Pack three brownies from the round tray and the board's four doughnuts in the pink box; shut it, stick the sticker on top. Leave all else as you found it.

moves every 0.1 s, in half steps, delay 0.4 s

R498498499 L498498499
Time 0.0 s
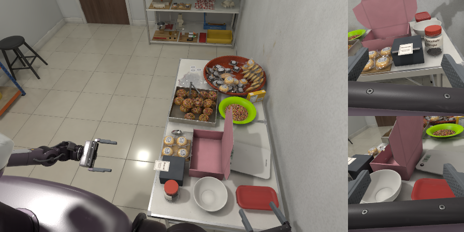C550 R567693306475520595597508524110e574605236 L428699360599511494492528404110e335626315

hold
L504500500498498499500
R499498497 L512500502496496500500
L519498505494494500500
L524496509491492501500
L533498510487488500500e505516493
L538496512485486501500e506522489
L541496515480484501500e506522489
L544492519478480501500e508524490
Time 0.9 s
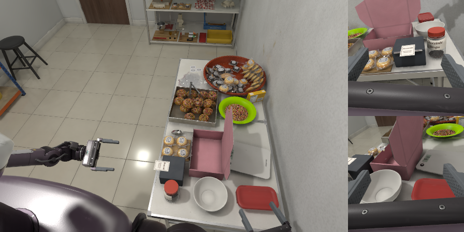C550 R567693306475520595597509524110e574605236 L431699361599511498495524403110e336627315

L546492521477478500500e509526486
L547490524475476499500e511528483
L542490524470474500500e510530480
L537488527468472501500e508532477
L529486530466470500500e510532474
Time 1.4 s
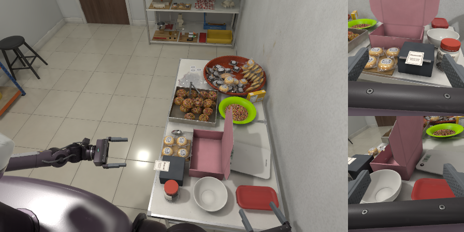C550 R567693306475520595597509524110e574605236 L443697366599512511510506401110e337632313

L521486531466468500500e512532468
L507486533464466499500e511532464
L495488532461464501500e510534461
L479492533461460501500e510532457
L462494533461458501500e509530452
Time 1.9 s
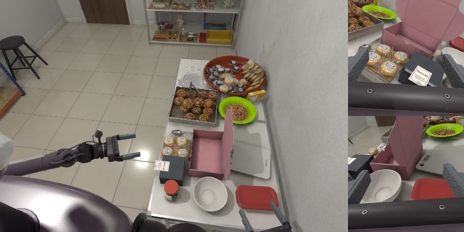C550 R567693306475520595597509524110e574605236 L454695374593518532536477409110e340640307

L444498530461456503500e509526448
L424504527463452503500e510524444
L407508521464450506500e509522441
L389510512464448506500e508518439
L373512502466446506500e508514437
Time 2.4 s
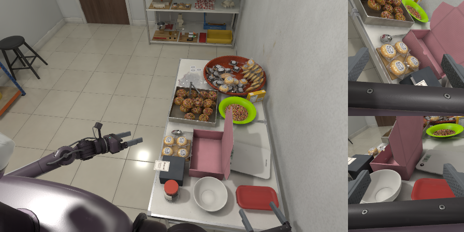C550 R567693306475520595597509524110e574605236 L448692383576535554564449442110e343649295

L359516490466444511500e508510437
L348514480469442514500e508504437
L338512466471440515500e506500436
L333508451475440516500e506496438
L332502440478442520500e506494438
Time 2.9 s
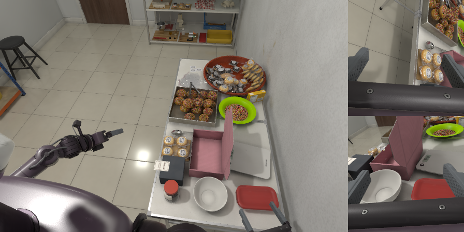C550 R567693306475520595597509524110e574605236 L423695387547558567581442493110e344654278

L334494430479444522500e506490443
L338486419480444525500e505486446
L346478413482446525500e504486450
L359472409486450527500
L372464408488454527500
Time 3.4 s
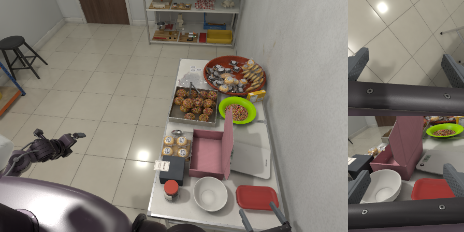C550 R567693306475520595597509524110e574605236 L379697376499578562575460552110e346653260

L386458411490458526500
L402456415493462525500e499480468
L414454421493466525500e499482474
L428456431494472523500e502484477
L445462441495476519500e502484482
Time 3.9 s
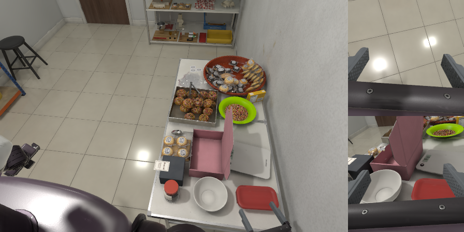C550 R567693306475520595597509524110e574605236 L335689349451579536544487589110e348648245

L458466452496480516500
L468474465498486512500
L479484477499492508500
L489492490499496504500
L497498497
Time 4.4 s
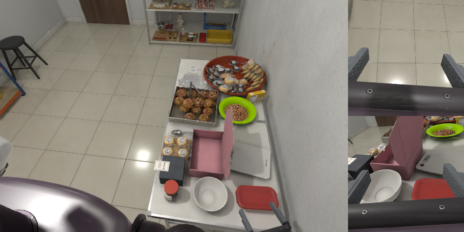C550 R567693306475520595597509524110e574605236 L315677329428568515519498598110e348643236

hold
L500500500
hold
B501502497
B505509486
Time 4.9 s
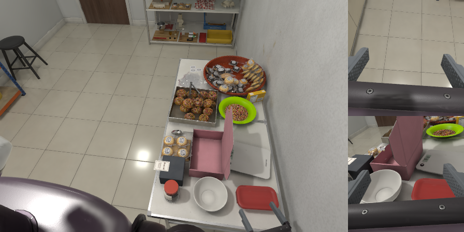C550 R567693306475520595597509524110e574605236 L311674325424564510513500599110e348641234

B511520470
B517531454
B522538443
B525542437
B525542436
B523538441
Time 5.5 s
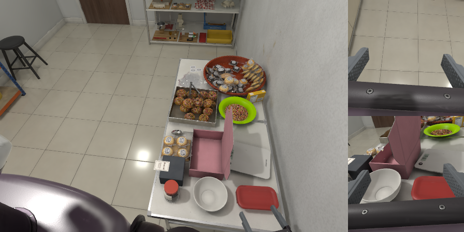C550 R567693303478520595597509521110e569605233 L312673330424564512516500599110e344641241

B519531452
B512521467
B505510484
B503507489
B506515478
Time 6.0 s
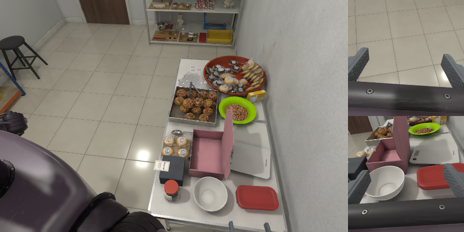C550 R557692293500521598600508499110e545605222 L315675376429565529538500593110e327642282

R498500499 B511528460
B516538447
B518542442
B517540445
B513532456
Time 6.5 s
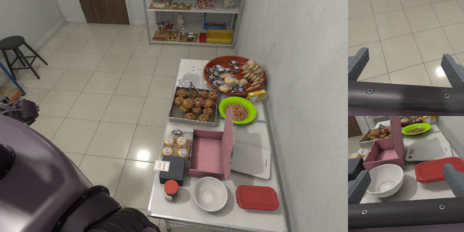C550 R554693287509520598599509489110e534605219 L321674394432564536547500589110e323641298

B508519472
B504508487
B505508486
B510519470
B516531453
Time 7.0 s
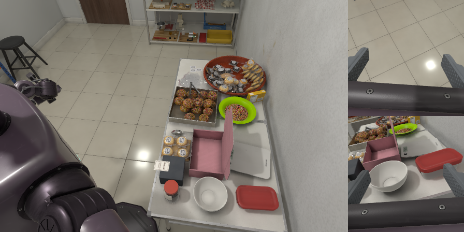C550 R539692279530521593594508468110e508605216 L334675433441565549564500577110e317642335

B520539443
B521541442
B519536448
B514526462
B507513479
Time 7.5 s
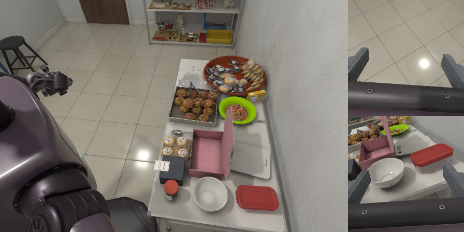C550 R535693272539520590591509458110e496605215 L347673447447564555572500569110e318641354

B504506489
B508511481
B515523463
B521532449
B524537443
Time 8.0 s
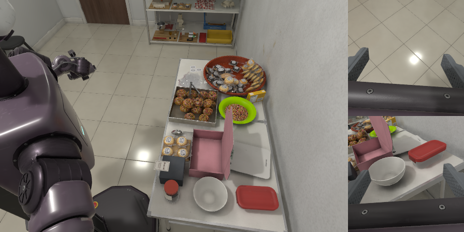C550 R524692272554521582582508444110e476605219 L367675475456565563582501557110e324642385

B524536444
B520531452
B514521467
B506509484
B501503493
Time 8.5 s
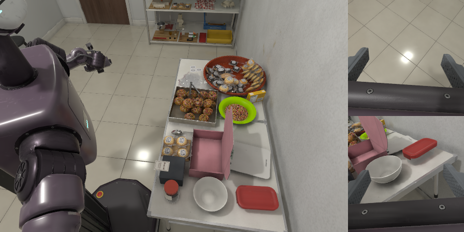C550 R515692269565520573573508433110e461605224 L389674493466565569590500544110e335641411

B499507490
B499515481
B500523472
B501530464
B501536457
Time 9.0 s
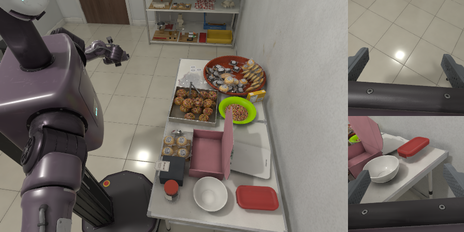C550 R509693268573520566565509425110e450605230 L409674504474564572594500534110e345641429

B501541450
B502546443
B503551437
B503555432
B503558427
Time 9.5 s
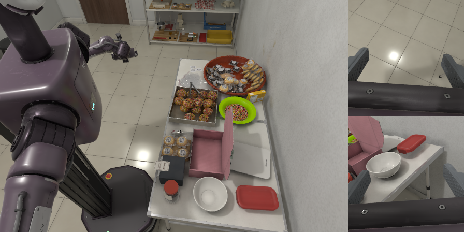C550 R495692269580521557556508418110e432605238 L423674515482564574597500523110e351641448

B504561424
B504563422
B504564420
B504565419
B504565419
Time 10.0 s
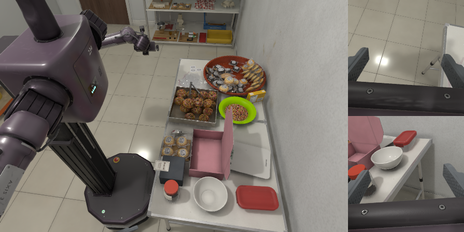C550 R466693276591520535534509406110e398605262 L457674533501564576600500498110e371642485

B504564420
B504562422
B504560425
B504557429
B503554433
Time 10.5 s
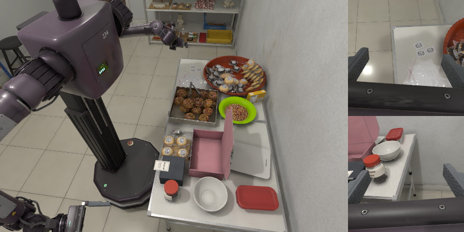C550 R435693295598520506504509400110e365605302 L504674542525564572595500468110e408642523

B502550439
B501545445
B501539451
B501533458
B501527466
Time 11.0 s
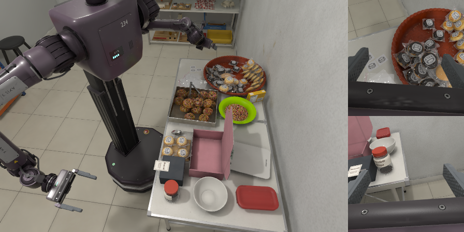C550 R414692317596520481479508403110e348605346 L545674538542564564583500445110e450642546

B501521474
B500514482
B500507491
hold
hold
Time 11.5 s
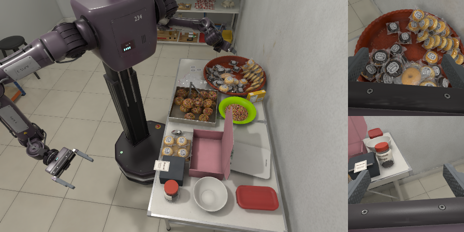C550 R403692338590520462459508409110e343605375 L575674528554565554570500429110e480642554

hold
hold
hold
R532494501499490504487 L512512526503496497500
R565492496497480508478 L521524548507490494495
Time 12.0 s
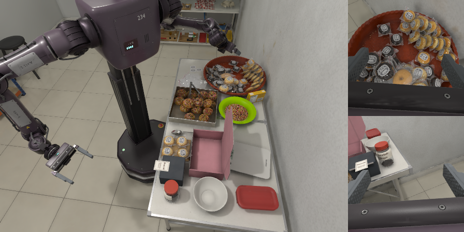C550 R401692341589520459456508410110e343605381 L580674526556564552568500427110e486642555

R589490495497472509500 L531536565504486495500
R603490493496466511472 L538544576501484496487
R607490493497462514500 L535544577496484500500
R605490494497464514492 L529542571492486504480
R598490496497466514500 L524536562490486505500
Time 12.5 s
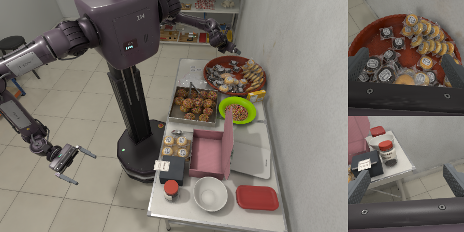C550 R408692341591522465463507407108e345603378 L581677530556562556571500429110e490635560

R589490495496468511492 L520532554489488507493
R581490494496470511500 L519530547486490508500
R575492494498474512500 L519530546486490508500
R572492495498474510492 L519528546486490508493
R570494496498474510500e542582486 L518528543485490507500
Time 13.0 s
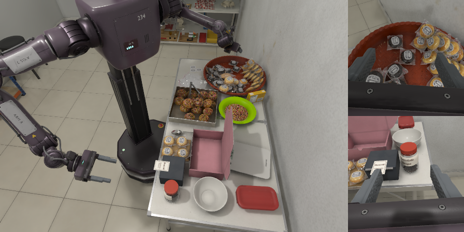C550 R434690339595531492491501400072e347599374 L590687548548564561579499439090e496629563

R569492498498474510500e557568474 L517528540484490509500
R566494499498476510494 L516528542484490509497
R572492495496474511500 L519530546483490511500
R579490495496470511500 L520532550481490512500
R581488494498470510500 L521532548481490510500
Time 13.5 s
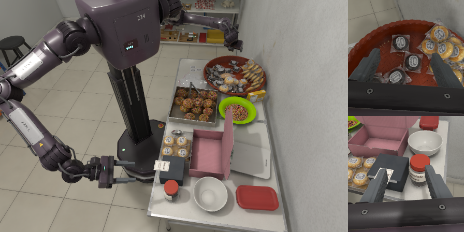C550 R458688336590540518520498402056e351618375 L597697562535575556586498449076e498638557

R575490494498474510500 L520530544484490509500
R553490494497480508500 L514520533488492508500
R522492498 L503506516494496504500
L496498505
hold
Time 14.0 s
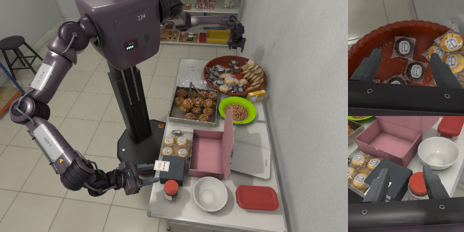C550 R479686335578548539545500411050e377627362 L602706575522587545591499458073e508643552

hold
hold
hold
R499498502 L500496500
R497496501
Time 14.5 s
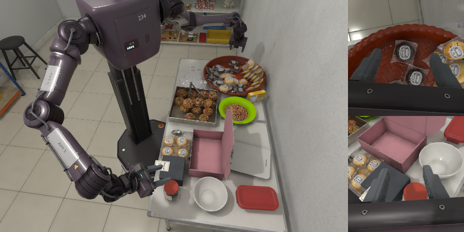C550 R486685334573551545553500415050e388626357 L604708579517590540592500461073e514641550

R496496500
hold
hold
L497522503
L499550504
